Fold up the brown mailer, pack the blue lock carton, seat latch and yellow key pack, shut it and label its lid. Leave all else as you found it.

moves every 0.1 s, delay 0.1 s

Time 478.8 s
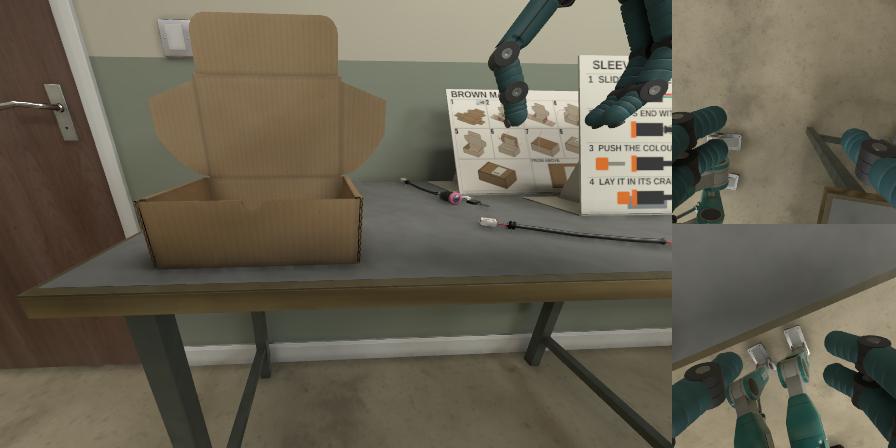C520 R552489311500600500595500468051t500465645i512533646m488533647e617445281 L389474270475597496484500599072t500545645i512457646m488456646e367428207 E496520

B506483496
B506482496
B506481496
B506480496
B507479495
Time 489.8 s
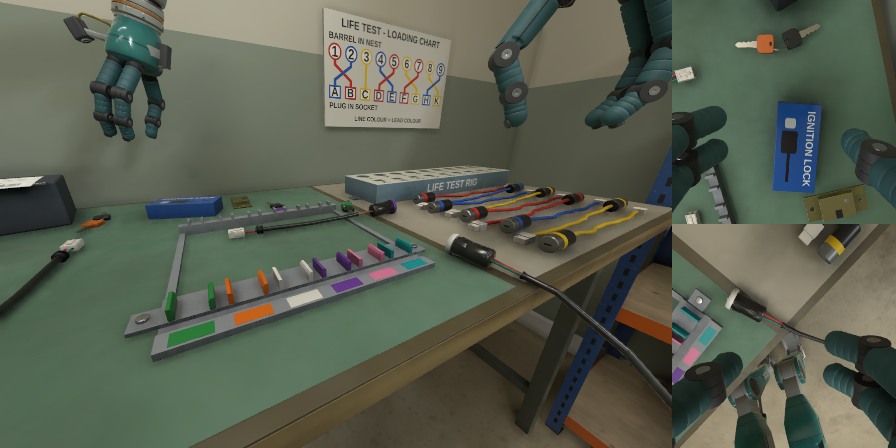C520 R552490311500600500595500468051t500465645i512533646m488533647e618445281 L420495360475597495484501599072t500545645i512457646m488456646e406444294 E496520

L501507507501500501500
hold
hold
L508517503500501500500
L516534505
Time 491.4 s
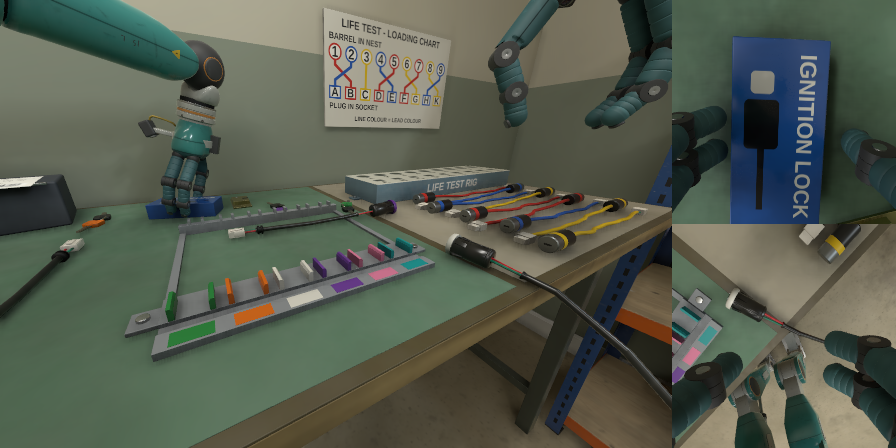C520 R552489311500600500595500468051t500465645i512533646m488533647e618445281 L430525365474597496486500599072t500545645i512457646m488456646e414459299 E496520

Lt500495500i500505500
Lt500495500i500505500m500505500
Lt500495500i500505500m500505500
Lt500495500i500505500m500505500
Lt500495500i500505500m500505500
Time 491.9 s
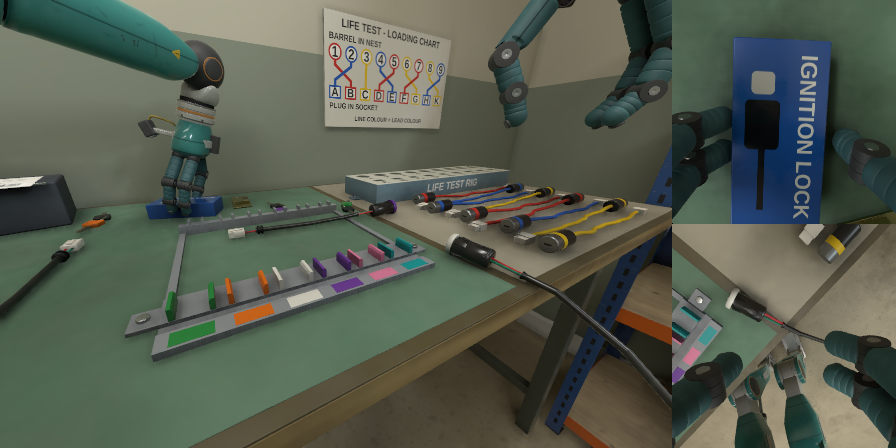C520 R552489311500600500595500468051t500465645i512533646m488533647e618445281 L430525365474597496486500599060t500539645i512462646m488462646e414459299 E496520

Lt500495500i500505500m500505500
Lt500495500i500505500m500505500
Lt500499500i500501500m500500501
Lt500489498i500508499m500508499
Lt500477493i500517496m500517496
Lt500469489i500524493m500524493
Li500523494
Lt500470489i500525493m500525493
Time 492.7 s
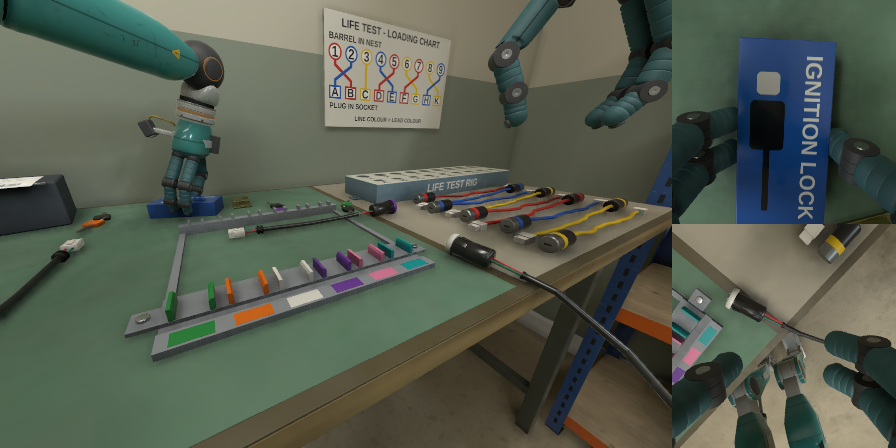C520 R552489311500600500595500468051t500465645i512533646m488533647e618445281 L430525365474597496486500599048t500532645i512467646m488467646e414459299 E496520

Lt500470490
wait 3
L500490500
L500478500
L500466500
L500459499
L500452498500501500500
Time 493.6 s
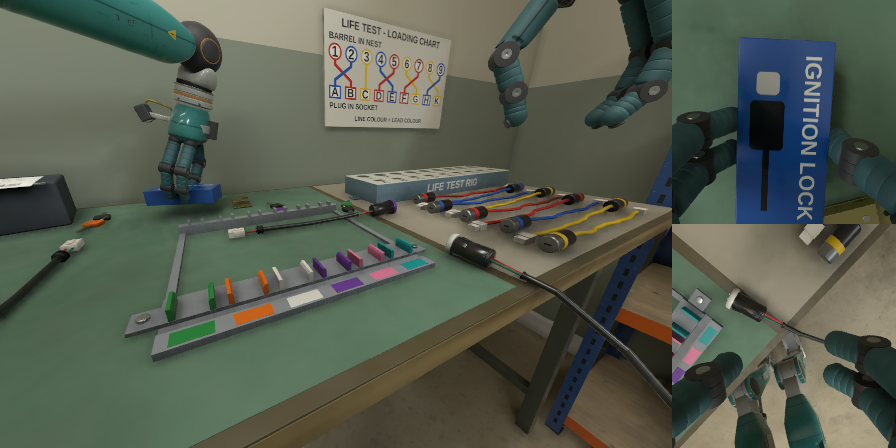C520 R552489311500600500595500468051t500465645i512533646m488533647e618445281 L430517365474597496486500599048t500532645i512467646m488467646e414455299 E496520

L499452494500503500500
L494462481500510499500
L489474466500518500500
L484483455499523500500
L483487450499526500500
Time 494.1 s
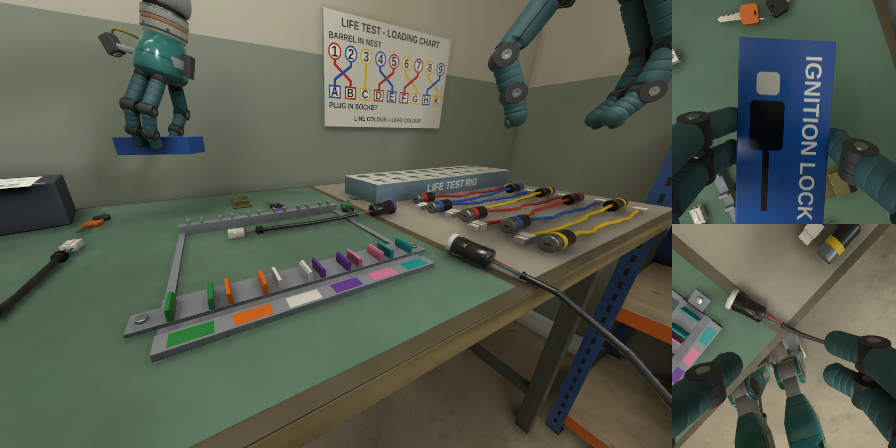C520 R552490311500600500595500468051t500465645i512533646m488533647e618445281 L427495357474597501501499600048t500532645i512467646m488467646e403443292 E496520

L483489447499527500500e452487456
L484490447499527499500
L484490448499528499500
L483490447499528500500
L482490447499527500500
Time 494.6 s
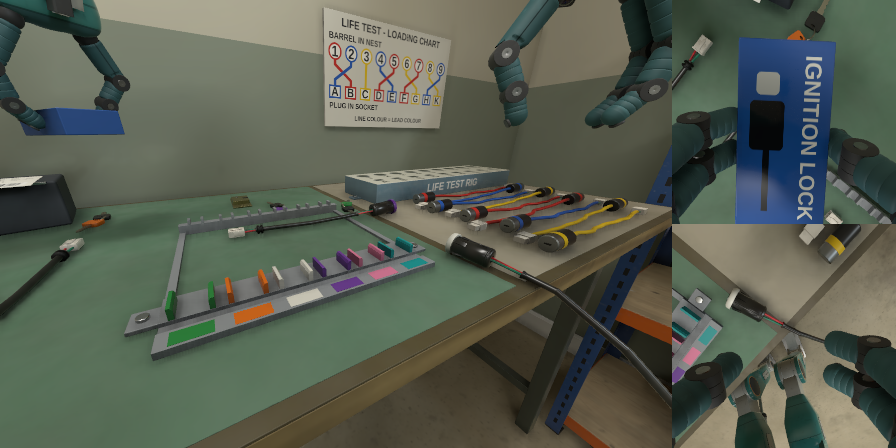C520 R552489311500600500595500468051t500465645i512533646m488533647e618445281 L418488329477596514549499587048t500532645i512467646m488467646e378438268 E496520

L482489447499528499500
L483489448499528499500
L483489448499527500500
L482489448499527500500
L482489448499528500500
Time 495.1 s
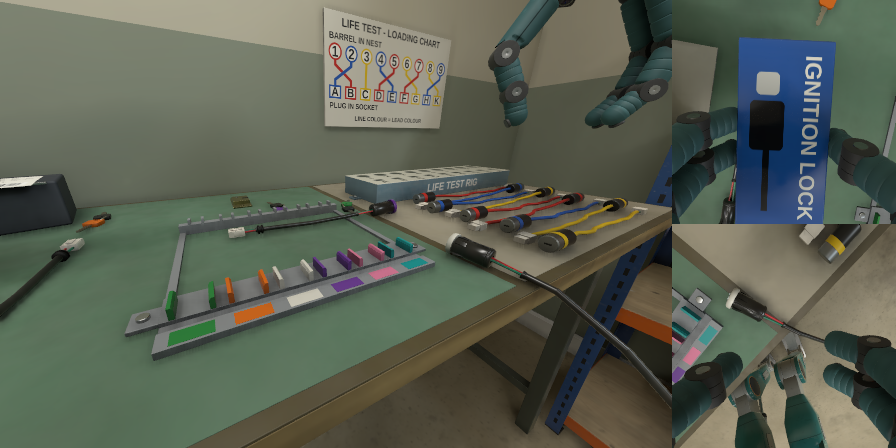C520 R552489311500600500595500468051t500465645i512533646m488533647e618445281 L408482301487596523586500552048t500532645i512467646m488467646e364437235 E496520

L483489448499528500500e502514427
L483489450499527500500e506521432
L488493466499518499500
L495498487499507499500
hold
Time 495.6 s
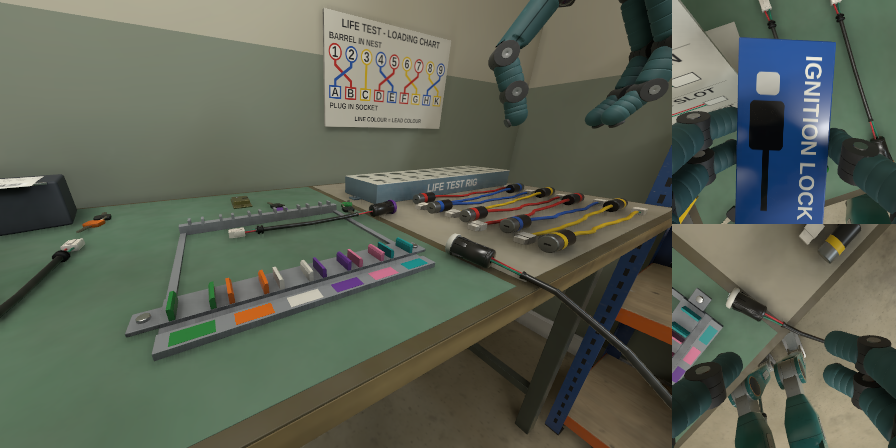C520 R552489311500600500595500468051t500465645i512533646m488533647e618445281 L399477276498596526600500507048t500532645i512467646m488467646e365444199 E496520

hold
hold
B500501505
B500502514
B500503525
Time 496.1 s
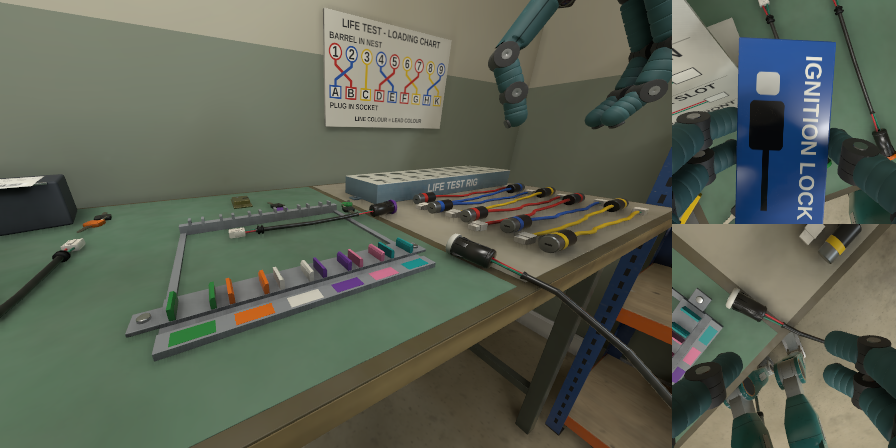C520 R552489311500600500595500468051t500465645i512533646m488533647e618445281 L399477275499597526600500506048t500532645i512467646m488467646e365444198 E496520

B500505537
B500507548
B500508556
B499508564
B499509570
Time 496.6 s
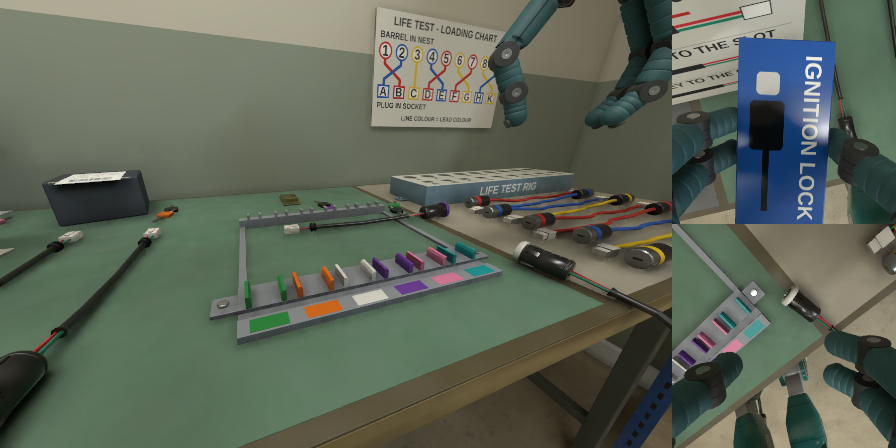C520 R552489311500600500595500468051t500465645i512533646m488533647e618445281 L399477276499597526600500506048t500532645i512467646m488467646e365444198 E496520

B499510574
B500510578
B500510578
B499510576
B499510573
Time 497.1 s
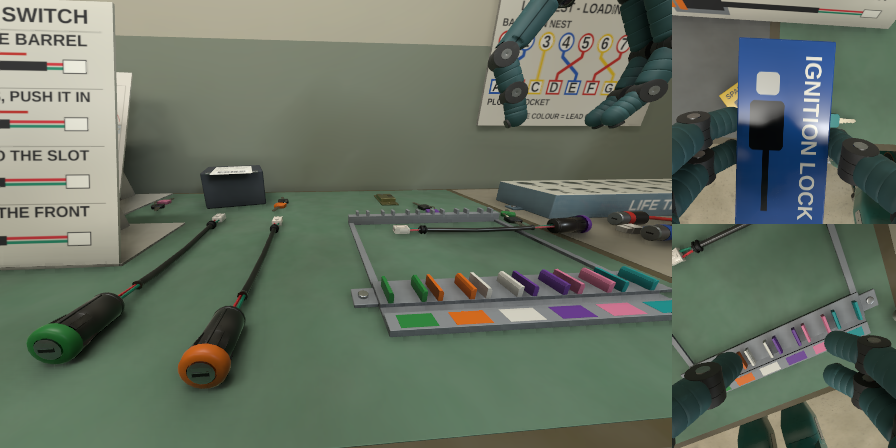C520 R552489311500600499595499468051t500465645i512533646m488533647e618445281 L399477276499597526600500506048t500532645i512467646m488467646e365444198 E496520

B499509570
B500508562
B500507554
B500506546
B500505535
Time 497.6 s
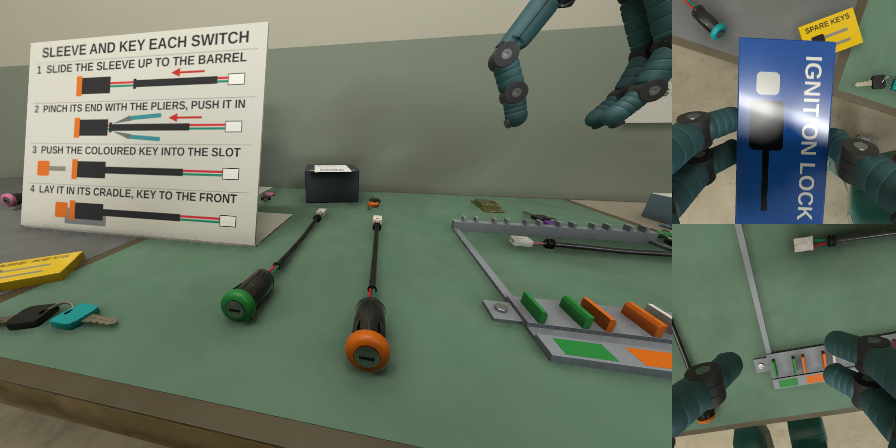C520 R552489311500600499595499468051t500465645i512533646m488533647e618445281 L399477276499597526600500506048t500532645i512467646m488467646e365444198 E496520

B500503524
B500501512
hold
hold
hold
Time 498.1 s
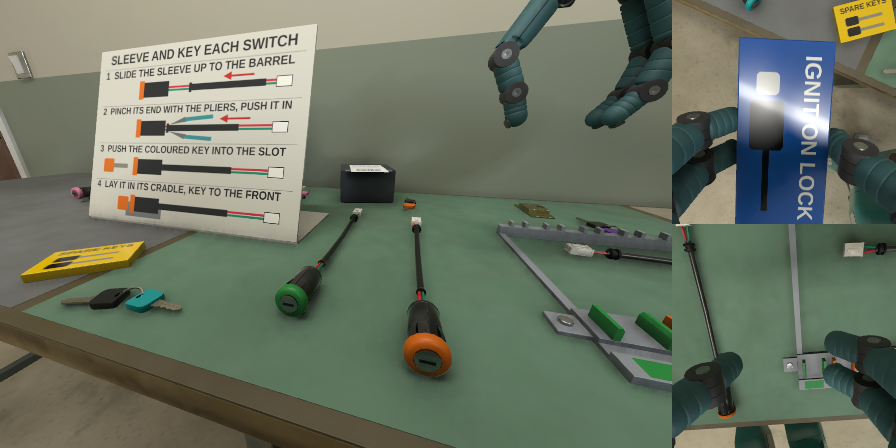C520 R552489311500600500595499468051t500465645i512533646m488533647e618445281 L399477276499597526600500506048t500532645i512467646m488467646e365444198 E496520

hold
R514502517
R529504534
R535504541
R534504541501499500500
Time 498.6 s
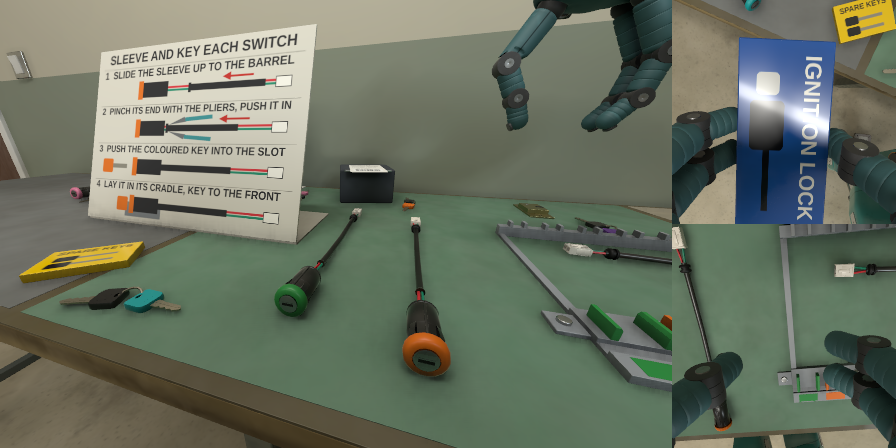C520 R558490318500600499595500468051t500465645i512533646m488533647e620446279 L399477276499597526600500506048t500532645i512467646m488467646e365444198 E496520

R534504541
R534504541
R534504541
R534505541
R534505541501499499500
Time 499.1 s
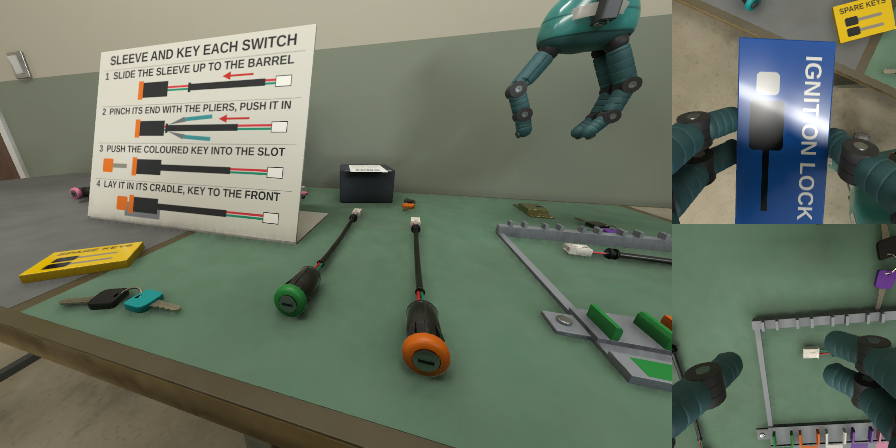C520 R576492340499600499595500469051t500465645i512533646m488533647e619449281 L399477276499597526600500506048t500532645i512467646m488467646e365444198 E496520

R533505540
R532506539
R529510537
R525517532
R520522525
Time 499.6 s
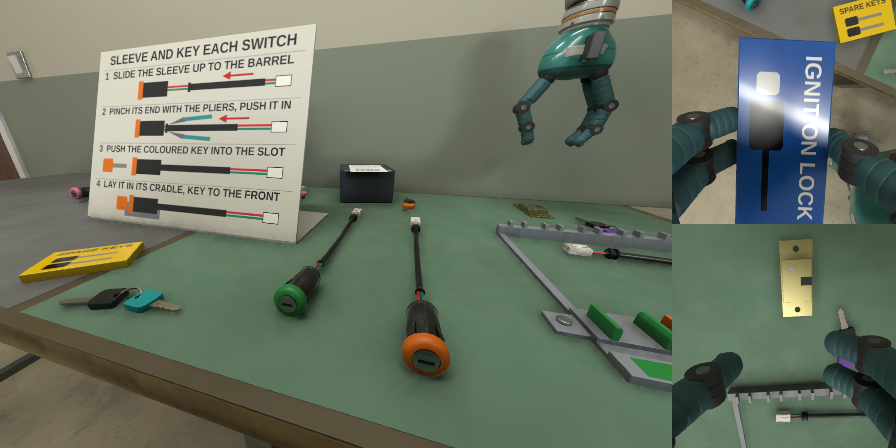C520 R596497362499600499595500470051t500465645i512533646m488533647e608453292 L399477276499597526600500506048t500532645i512467646m488467646e365444198 E496520

R511516514
R503506505
hold
hold
R499518500
